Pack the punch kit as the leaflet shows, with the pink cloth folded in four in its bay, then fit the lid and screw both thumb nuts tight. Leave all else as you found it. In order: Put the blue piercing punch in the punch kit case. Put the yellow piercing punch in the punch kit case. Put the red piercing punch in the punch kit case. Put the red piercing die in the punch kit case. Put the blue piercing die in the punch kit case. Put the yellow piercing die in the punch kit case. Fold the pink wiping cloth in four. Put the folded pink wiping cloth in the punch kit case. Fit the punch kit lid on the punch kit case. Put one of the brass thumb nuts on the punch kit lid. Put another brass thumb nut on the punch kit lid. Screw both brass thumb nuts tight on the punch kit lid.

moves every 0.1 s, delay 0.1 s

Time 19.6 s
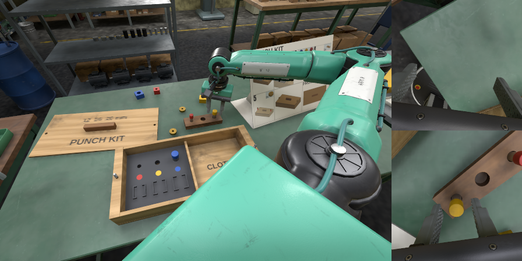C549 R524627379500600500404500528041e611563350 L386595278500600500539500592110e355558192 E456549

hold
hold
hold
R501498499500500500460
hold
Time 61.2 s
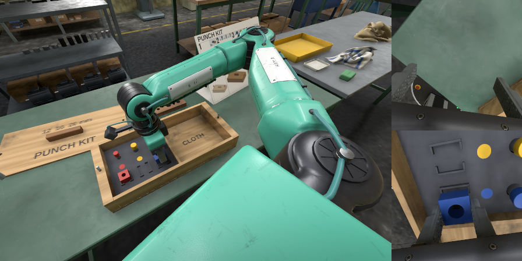C549 R475622324510599497449508586038e547559375 L386594278500600500539500592110e356558192 E456549

R501498499
hold
R501499499
R502501499
R504504499
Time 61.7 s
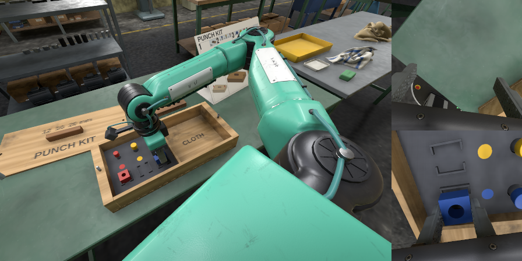C549 R475623324510599497449508586038e547559375 L386594278500600500539500592110e356558192 E456549

R503505500
R501504500
R499502500
R497501500501500501500
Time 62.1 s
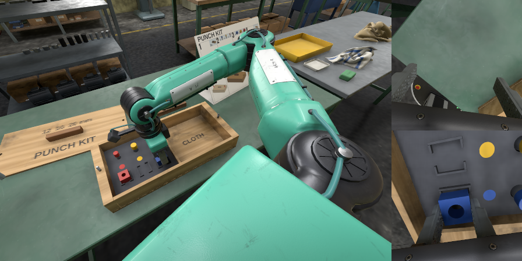C549 R476625324510599497449508586038e547560375 L386594278500600500539500592110e356558192 E456549

R498501500501500504500
R500501499502500507500
R501502499502500508500
R501503499501500506500
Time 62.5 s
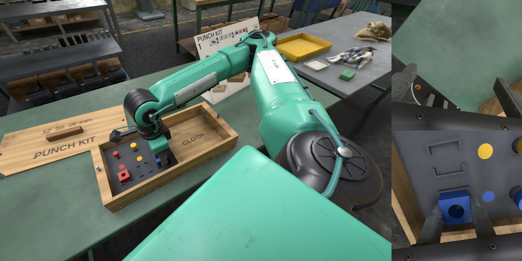C549 R475626324502600500448501586038e551561375 L386594278500600500539500592110e355558192 E456549

R501503499500500503500
hold
hold
R500498499499500498500
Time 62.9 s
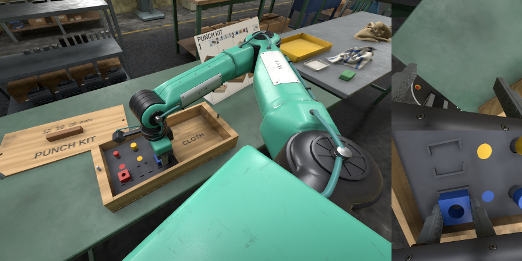C549 R476626324499600501448499586038e552561375 L386595278500600500539500592110e355558192 E456549

R500494499498500496500
R500490499498500494500
R500488498498500493500
R500491499499500495500
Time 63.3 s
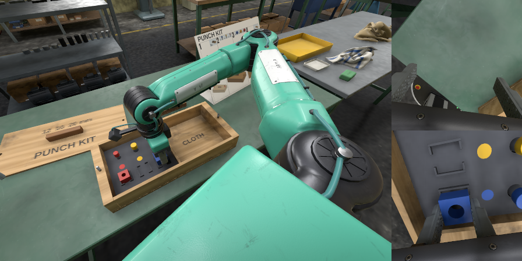C549 R475623324508600498449506586038e548559375 L386594278500600500539500592110e356558192 E456549

R500496500500500498500
hold
R501499499
hold
hold
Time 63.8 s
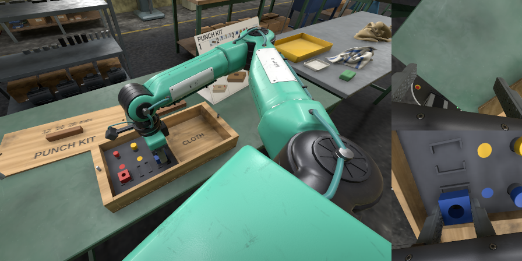C549 R475622324510599498449507586038e547559375 L386594278500600500539500592110e356558192 E456549

R501502499
R502505499499500499500
R502505499
R501505500500500500500
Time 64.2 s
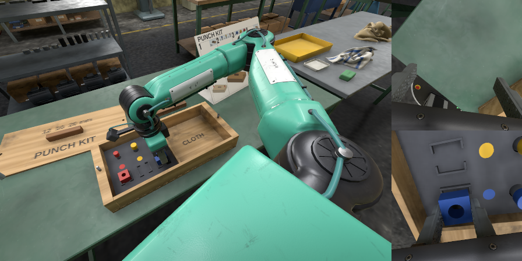C549 R476624324511599497449508586038e547560375 L386594278500600500539500592110e356558192 E456549

R499503500e498500500
R498501500e497499500
R499500499501500504500e504501500
R499501499502500507500e511501501
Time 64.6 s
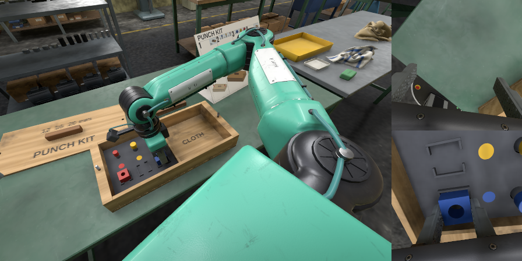C549 R475625324509600498449506586038e548559375 L386594278500600500539500592110e356558192 E456549

R500502499502500508500
R501502499501500506500
R500501499500500503500
hold
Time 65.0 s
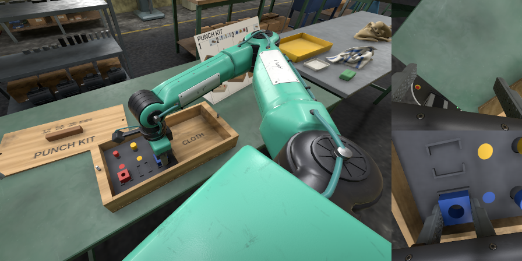C549 R476626324501600500449501586038e552561375 L386594278500600500539500592110e355558192 E456549

hold
R500499498500499500510
R500499498500499500509
hold
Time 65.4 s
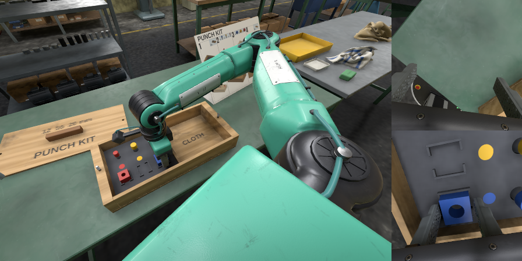C549 R475626324501600500448501586047e552561375 L386594278500600500539500592110e356558192 E456549

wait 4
R501500500
hold
R501500500
hold
hold
R501493500
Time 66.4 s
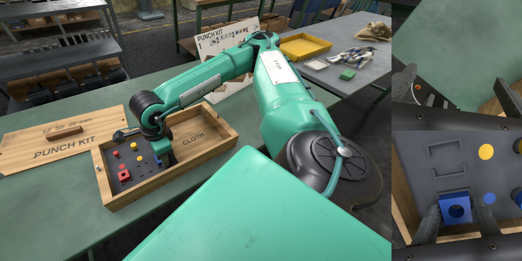C549 R476627324501600500448501586047e552561375 L386594278500600500539500592110e356558192 E456549

R501486500
R500478503500501501500
R499474510500501500503
R497478525500502500500
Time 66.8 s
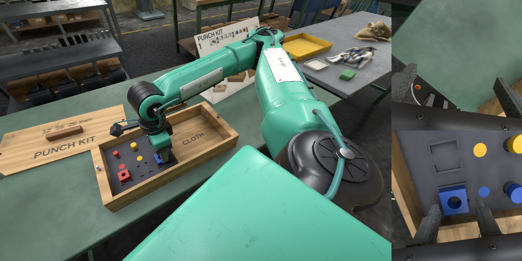C549 R475618326500600500449500586050e554557375 L386594278500600500539500592110e356558192 E456549

R496485539501503500500
R495493551501504500500e518496498
R494498557500505500503e515498498
R493499560500506500500
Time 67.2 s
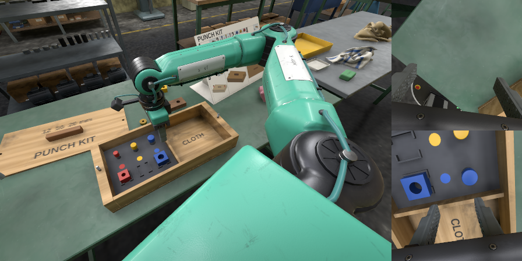C549 R473615347500600499454500589053e562556374 L386594278500600500539500592110e355558192 E456549

R493500561501505500500
R493501561501505500500
R493502560501505500503
R493503560501505501500
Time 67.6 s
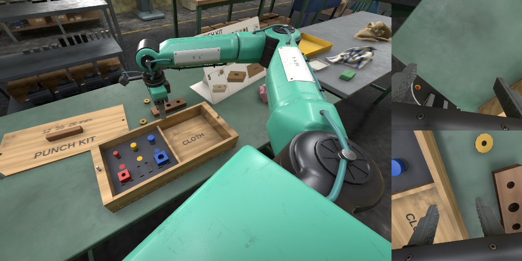C549 R470615374500600499461501592056e562557373 L386594278500600500539500592110e355558192 E456549

R493504560501505501500e487501502
R493506561501506500500e480501503
R492506560501506500504e475501503
R492507560501505500500
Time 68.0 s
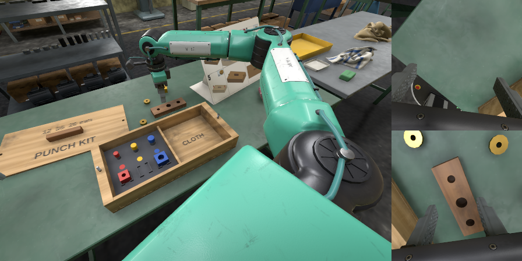C549 R467618401500600499469501595060e556558374 L386595278500600500539500592110e355558191 E456549

R492507560501505500500
R493506556502505501500
R494506551502504501500
R495504538501503500500
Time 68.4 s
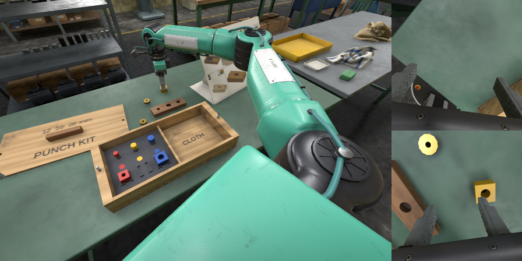C549 R464620427499600499476500597060e542560375 L386594278500600500539500592110e356558191 E456549

R496503523501502500500
R498501510
R499499502
hold
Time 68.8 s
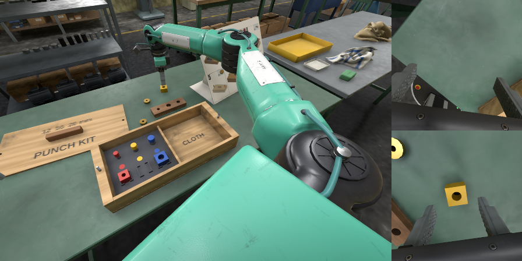C549 R463621433499600500478500598060e536561374 L386594278500600500539500592110e356558191 E456549

R500499499
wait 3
R500498498
hold
hold
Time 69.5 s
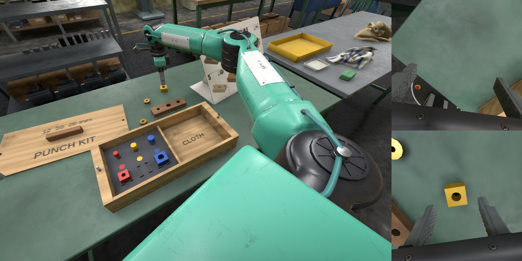C549 R463621433499600500478500598060e536561374 L386594278500600500539500592110e356558191 E456549

hold
R501503499500501500500
R502508499
R502513499500501499500
R502517499500502499500
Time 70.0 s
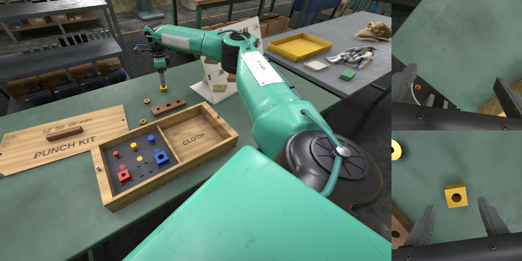C549 R463623433500600500479500598060e536562374 L386594278500600500539500592110e356558191 E456549

R501519499
R501518499
R500514498
R500509498
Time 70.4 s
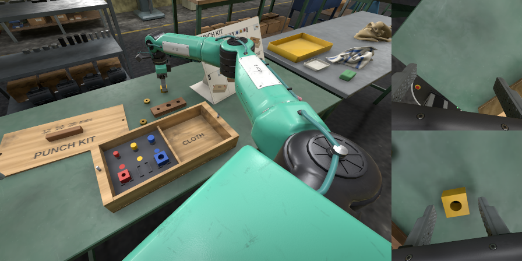C549 R464631433500600500480500598060e535565374 L386594278500600500539500592110e356558191 E456549

hold
hold
hold
hold
R500499499500500500460
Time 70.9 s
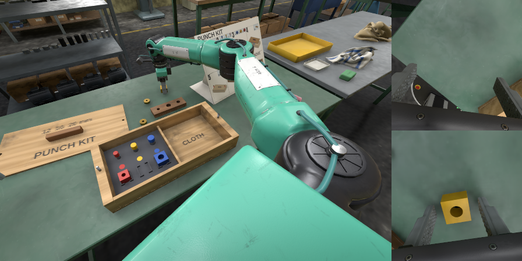C549 R464634433500600500480500598060e535567374 L386594278500600500539500592110e356558191 E456549

R500499499500500500460
R501499499500500500460
R501499499500500500490
R501499499500500500490
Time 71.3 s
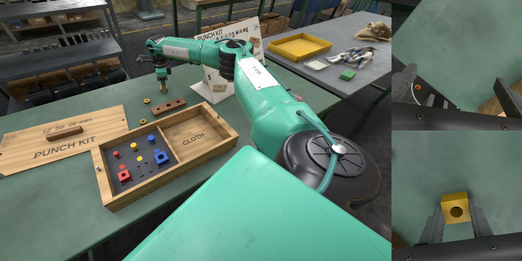C549 R464634433500600500480500598033e535567374 L386594278500600500539500592110e356558191 E456549

R501499499500500500490
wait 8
R501493498
R501486496
R500478486500499501500
R500473473500497501500
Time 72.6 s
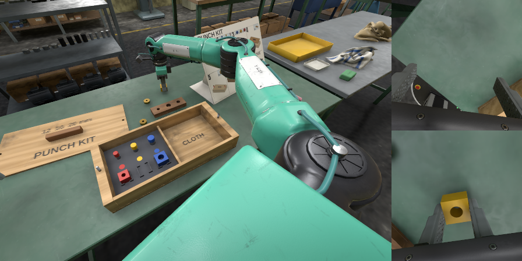C549 R464629430500600500480500598033e538564374 L386594277500600500539500592110e356558191 E456549

R500475457499496500500
R500480445498496500500
R500483439498495501500
R500483436498494501500e520490499
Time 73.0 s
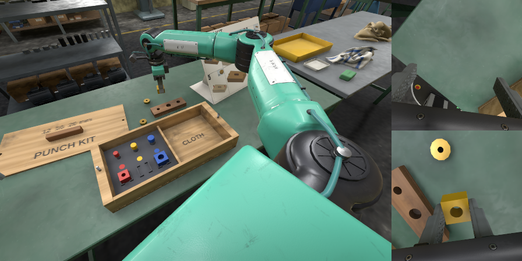C549 R463621409499600499473501596033e550560375 L386594278500600500539500592110e356558191 E456549

R500483435497495500500
R500484436497495500500
R500485436498494501500
R500487435498495501500
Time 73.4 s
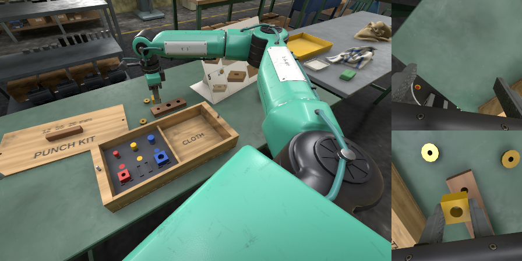C549 R463615385499600496467503594033e555557374 L386594278500600500539500592110e356558191 E456549

R499491435498495500500
R499494435498494500500
R499497435497494501500e491497501
R500498434497495501500
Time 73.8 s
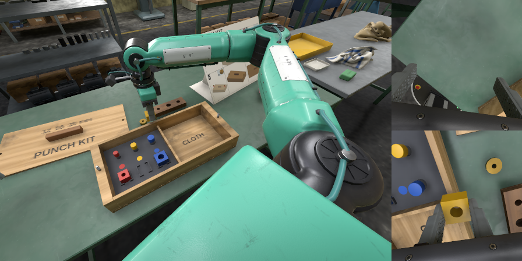C549 R463612354498600494458505591033e555556374 L386594278500600500539500592110e356558192 E456549

R500498434498495501500
R500499435498495501500
R499502440498495501500
R499506447498496501500
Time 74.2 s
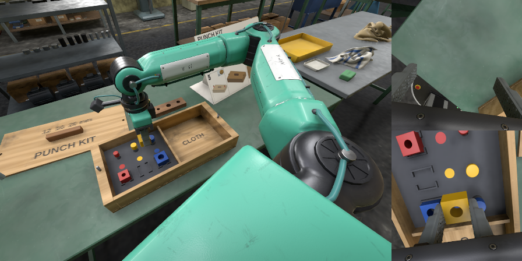C549 R463613327497600491451506587033e546556375 L386594278500600500539500592110e356558192 E456549

R500513463498497500500
R500519479499498500500e486508500
R501518491
R501512497
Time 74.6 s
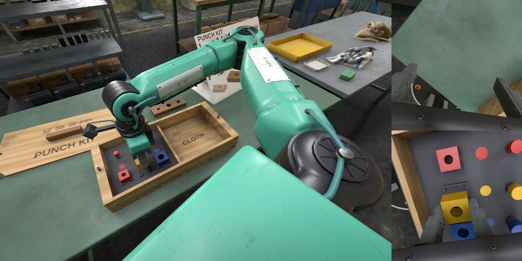C549 R462620316497599490449507586033e539559375 L386594278500600500539500592110e356558192 E456549

R501505499
hold
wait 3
R500499500
hold
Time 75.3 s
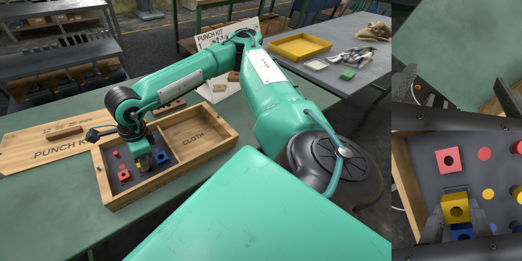C549 R462622316497599490449507586033e539560375 L386594278500600500539500592110e356558192 E456549

hold
hold
R501502499
R501506498
R501506498
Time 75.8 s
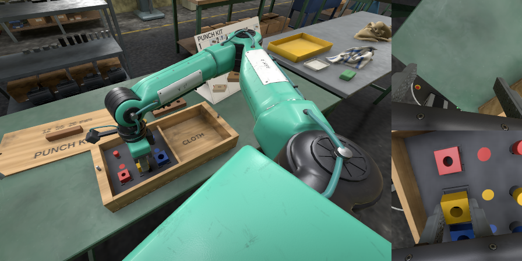C549 R462623316497599490449507586033e539560375 L386594278500600500539500592110e356558192 E456549

R500505500
R501503502
R501501502
R501500501503500500500
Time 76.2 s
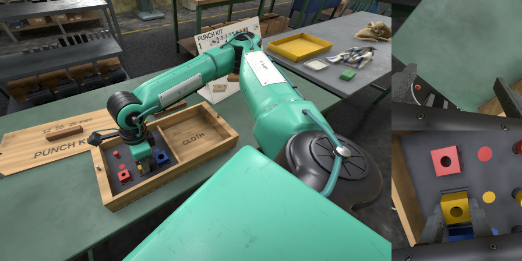C549 R462625316497599490449507586033e539562375 L386594278500600500539500592110e356558192 E456549

R501501500507500499500
R500502500508500498500
R500503499506499498500
hold
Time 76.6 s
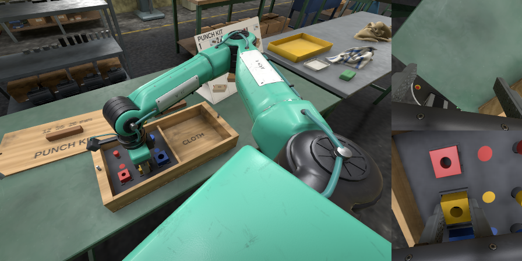C549 R462626316500600499449501586033e534560374 L386594278500600500539500592110e356558192 E456549

R501500500501500500500
R501499500
hold
R501499499500500500510
hold
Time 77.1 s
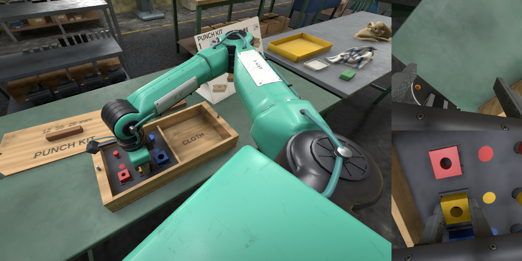C549 R462627316500600500449500586033e533560374 L386594278500600500539500592110e356558192 E456549

hold
hold
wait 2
R500493500
R501485501
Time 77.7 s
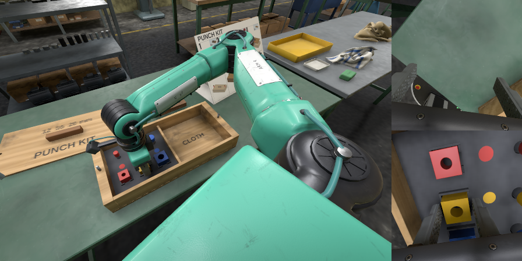C549 R462626316500600500449500586043e533560374 L386594278500600500539500592110e356558192 E456549

R504475504
R509468511500500500497e516481500
R518468524
R527473537
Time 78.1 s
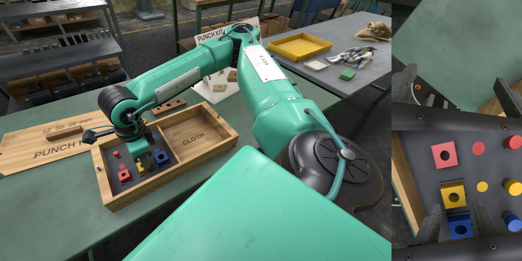C549 R464617319500600500449500586040e537555374 L386594278500600500539500592110e356558192 E456549

R532477545
R533479547
R527484538501500500500
R520488528e529497493
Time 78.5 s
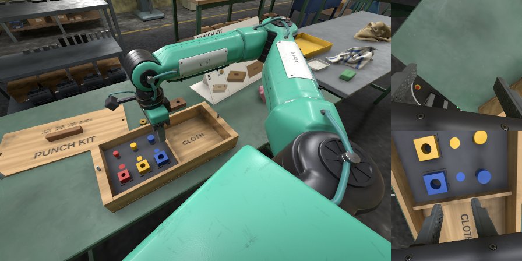C549 R478605339499600499449500586040e566553372 L386594278500600500539500592110e355558192 E456549

R510494515
R504497505
hold
hold
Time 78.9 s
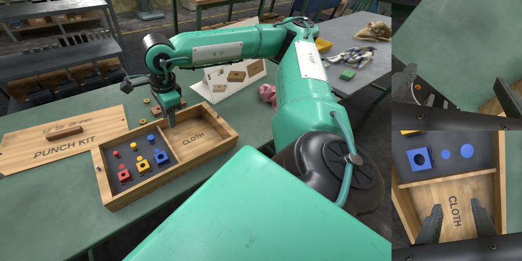C549 R482603345499600500449500586040e571552371 L386594278500600500539500592110e356558192 E456549

hold
R500499499
hold
R500499499
R500499498
hold
R500499499
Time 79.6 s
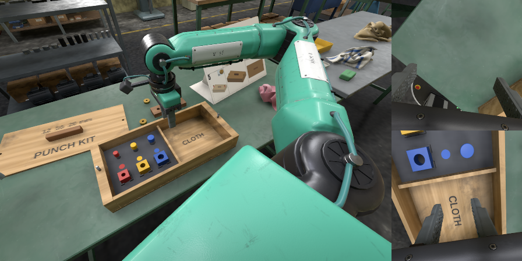C549 R482603345500600500449500586040e571552371 L386594278500600500539500592110e355558192 E456549

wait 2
B499497499
B498490498
B497483497
B496476495
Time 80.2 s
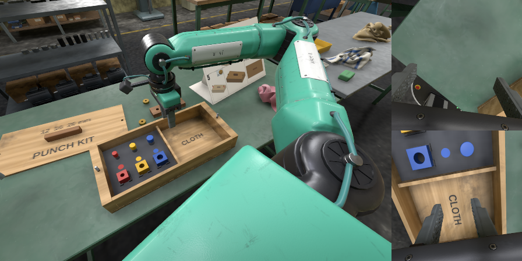C549 R482603345500600500449500586040e572552373 L386594278500600501539499592110e357558193 E457549

B494470493
B493463492
B492458492
B491452491
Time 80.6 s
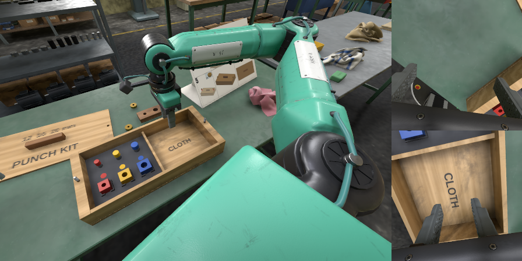C549 R482603345500600500449500586040e573552373 L386594278500600501539499592110e358558194 E457549

B490447489
B489442488
B488439487
B487435486
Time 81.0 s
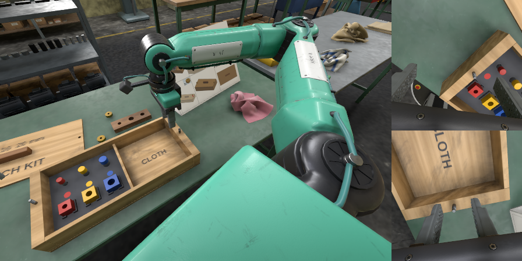C549 R482603345500600500449500586040e575552373 L386594278500600500539499592110e359558195 E457549

B487433486
B486431486
B486430485
B486430485
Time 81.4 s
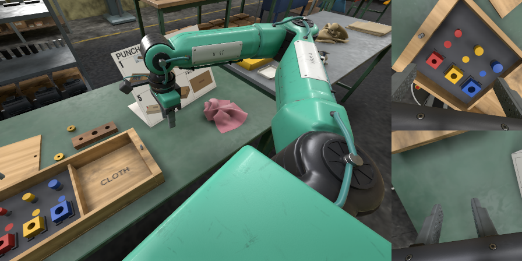C549 R482603344500600500449500586040e575552373 L386594278500600500539500592110e359558195 E457549

B487431486
B487431486
B487433486
B487434486
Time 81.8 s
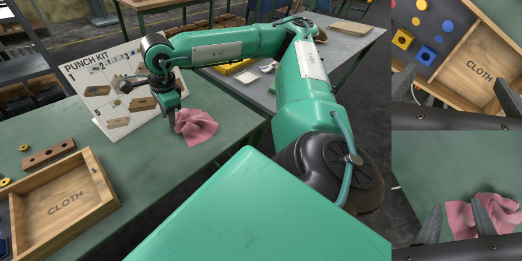C549 R482603344499600500449500586040e570552371 L386594278500600500539500592110e355558191 E456549

B488439487
B488442488
B489446489
B491451490
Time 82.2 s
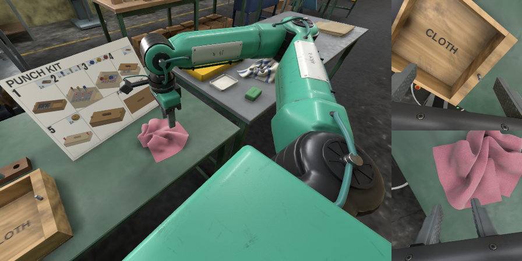C549 R482603344499600500449500586040e573552372 L386594278500600500539500592110e358558194 E456549

B492457491
B493462492
B494468493
B495475495
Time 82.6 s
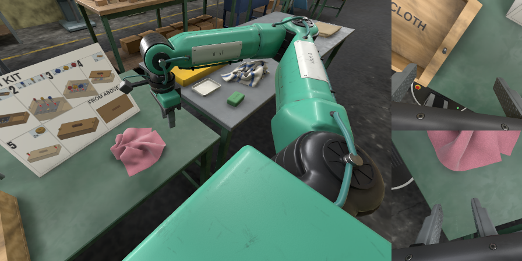C549 R481603344499600500449500586040e570552371 L386594278500600500539500592110e355558191 E456549

B496482496
B498489498
hold
hold
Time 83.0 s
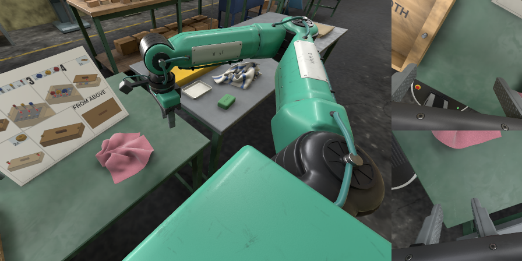C549 R481603344499600500449500586040e570552371 L386594278500600500539500592110e355558191 E456549

hold
hold
hold
hold
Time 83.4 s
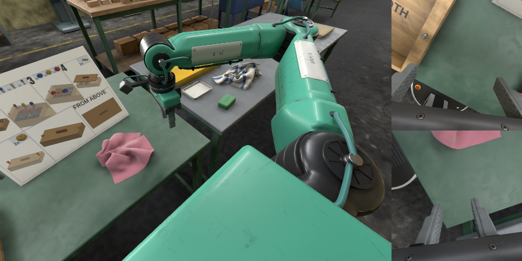C549 R482603345500600500449500586040e571552371 L386594278500600500539500592110e356558192 E457549

hold
hold
E507500
E530502
E563505
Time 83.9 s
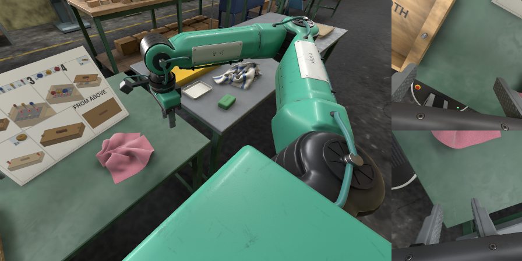C549 R484603345500600500450500587040e573552370 L387594280500600500540500592110e355558194 E457549

E597508
E620510
E629510
E622510
